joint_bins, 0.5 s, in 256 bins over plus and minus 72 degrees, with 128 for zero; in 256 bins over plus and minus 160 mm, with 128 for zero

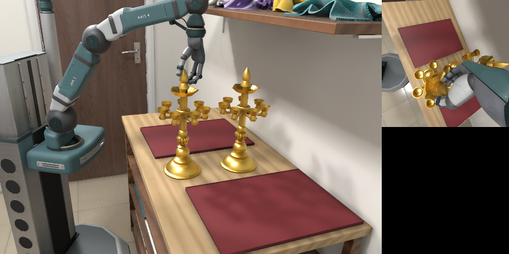R joints -5 23 53 104 -50, 527 28 364, -34 -49 -80, 46 65 -60, 40, tips 15 19 124, 21 74 125, 4 74 125. Torso joints 472. Base. Camera 743 -1002 619, -17 91 -39, 98 19 3

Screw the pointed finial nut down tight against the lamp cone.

124 114 147 123 23 104 128 128 128 128 128 128 128 128 128 128 128 128 128
